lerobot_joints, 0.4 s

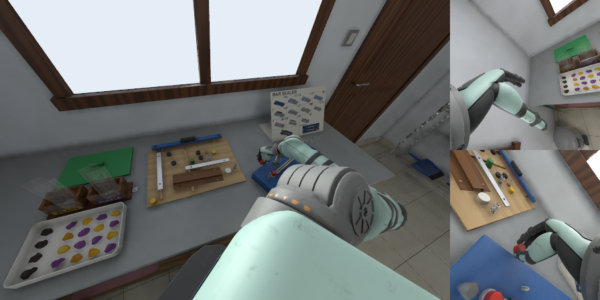R joints -42 42 35 111 76 -59 11, 201 -572 882, 0 1 -100, 96 -28 0, 12, tips 13 25 104, 20 49 105, 5 50 105. L joints 13 130 20 107 143 -83 55, 386 328 1345, 0 0 -100, -100 0 0, 81, tips 13 10 103, 18 -89 104, 3 -90 105. Torso joints 318. Base. Head -52 44. Camera 69 -65 1450, 41 -57 -72, -79 -62 4
{"right_j1.pos": -41.8, "right_j2.pos": 41.8, "right_j3.pos": 34.8, "right_j4.pos": 111.4, "right_j5.pos": 76.0, "right_j6.pos": -58.8, "right_j7.pos": 10.9, "right_grip.pos": 15, "right_thumb_x.pos": 12.8, "right_thumb_y.pos": 25.2, "right_thumb_z.pos": 104.5, "right_index_x.pos": 20.1, "right_index_y.pos": 49.2, "right_index_z.pos": 105.3, "right_middle_x.pos": 4.8, "right_middle_y.pos": 50.2, "right_middle_z.pos": 105.3, "left_j1.pos": 12.5, "left_j2.pos": 130.1, "left_j3.pos": 20.4, "left_j4.pos": 106.8, "left_j5.pos": 143.1, "left_j6.pos": -82.5, "left_j7.pos": 55.4, "left_grip.pos": 100, "left_thumb_x.pos": 12.7, "left_thumb_y.pos": 10.4, "left_thumb_z.pos": 103.3, "left_index_x.pos": 17.8, "left_index_y.pos": -89.1, "left_index_z.pos": 104.2, "left_middle_x.pos": 3.4, "left_middle_y.pos": -89.6, "left_middle_z.pos": 105.2, "t1.pos": 318.5, "forward.pos": 0.0, "left.pos": 0.0, "turn_left.pos": 0.0, "pan.pos": -51.9, "tilt.pos": 44.0}

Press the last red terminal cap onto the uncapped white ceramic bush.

{"right_j1.pos": -43.3, "right_j2.pos": 44.0, "right_j3.pos": 42.3, "right_j4.pos": 99.6, "right_j5.pos": 80.5, "right_j6.pos": -58.5, "right_j7.pos": 10.7, "right_grip.pos": 0, "right_thumb_x.pos": 13.0, "right_thumb_y.pos": 32.7, "right_thumb_z.pos": 102.7, "right_index_x.pos": 19.5, "right_index_y.pos": 46.1, "right_index_z.pos": 104.4, "right_middle_x.pos": 4.7, "right_middle_y.pos": 46.4, "right_middle_z.pos": 103.7, "left_j1.pos": 12.4, "left_j2.pos": 130.1, "left_j3.pos": 20.4, "left_j4.pos": 106.9, "left_j5.pos": 142.9, "left_j6.pos": -82.4, "left_j7.pos": 55.4, "left_grip.pos": 100, "left_thumb_x.pos": 12.7, "left_thumb_y.pos": 10.4, "left_thumb_z.pos": 103.3, "left_index_x.pos": 17.8, "left_index_y.pos": -89.1, "left_index_z.pos": 104.2, "left_middle_x.pos": 3.4, "left_middle_y.pos": -89.6, "left_middle_z.pos": 105.2, "t1.pos": 319.3, "forward.pos": 0.0, "left.pos": 0.0, "turn_left.pos": 0.0, "pan.pos": -51.9, "tilt.pos": 44.0}
